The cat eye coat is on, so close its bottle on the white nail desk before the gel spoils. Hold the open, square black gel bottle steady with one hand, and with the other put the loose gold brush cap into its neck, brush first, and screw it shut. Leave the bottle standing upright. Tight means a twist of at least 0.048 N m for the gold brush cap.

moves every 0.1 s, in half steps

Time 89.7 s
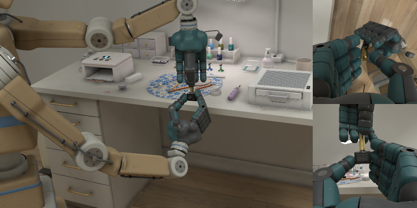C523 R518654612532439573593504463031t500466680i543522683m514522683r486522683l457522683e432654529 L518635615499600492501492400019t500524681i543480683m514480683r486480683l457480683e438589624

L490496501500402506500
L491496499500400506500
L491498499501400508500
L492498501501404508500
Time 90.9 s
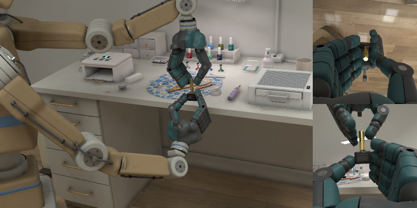C523 R518654612532439573593504463031t500466680i543522683m514522683r486522683l457522683e432654529 L517635615499600493594499467019t500524681i543480683m514480683r486480683l457480683e437590624

L490496501
hold
hold
hold
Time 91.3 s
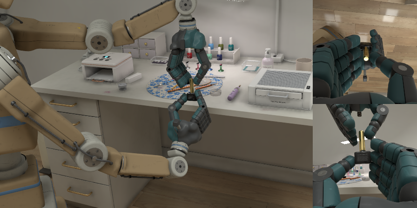C523 R518654612532439573593504463031t500466680i543522683m514522683r486522683l457522683e432654529 L517635615499600492594499466019t500524681i543480683m514480683r486480683l457480683e437591624

Lt500494500i500504501m500504501r500504501l500504501
hold
Lt500499499i500504500m500504500r500504500l500504500
Li500506500m500506500r500506500l500506500
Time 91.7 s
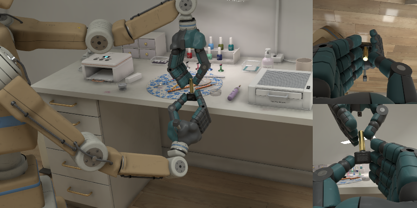C523 R518654612532439573593504463031t500466680i543522683m514522683r486522683l457522683e432654529 L517635615499600492594499466013t500522681i543483684m514483684r486483684l457483684e437591624

Li500506500m500506500r500506500l500506500
hold
Li500505500m500505500r500505500l500505500
Lt500499500i500501500m500501500r500501500l500501500
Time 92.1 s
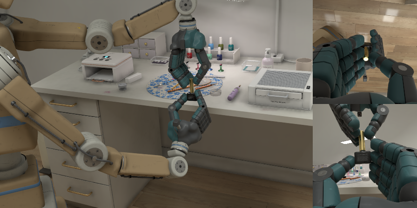C523 R518654612532439573593504463031t500466680i543522683m514522683r486522683l457522683e432654529 L517635615499600493594499466009t500523680i543489684m514489684r486489684l457489684e437591624

Lt500495499i500501499m500501499r500501499l500501499
Lt500491497i500502498m500502498r500502498l500502498
Lt500488496i500503498m500503498r500503498l500503498
hold
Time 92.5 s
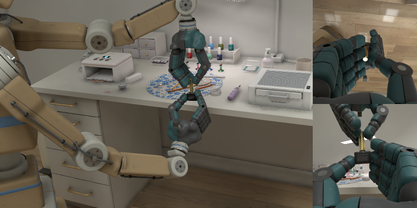C523 R518654612532439573593504463031t500466680i543522683m514522683r486522683l457522683e432654529 L517635615499600492594499466004t500520679i543491682m514491682r486491682l457491682e437591624

L492496503499514498500i500503499m500503499r500503499l500503499
L492496503499538496500
L492496503499564496500
L492496503500586494500
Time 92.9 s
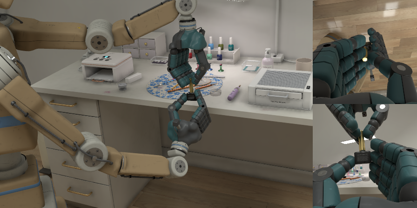C523 R518654612532439573593503463031t500466680i543522683m514522683r486522683l457522683e432654529 L517636615498600492582497442002t500519679i543491682m514491682r486491682l457491682e437590624

L492496501499598492500
L492496501499602492500
L494496500499602492500r500503499
L494496500499602492500
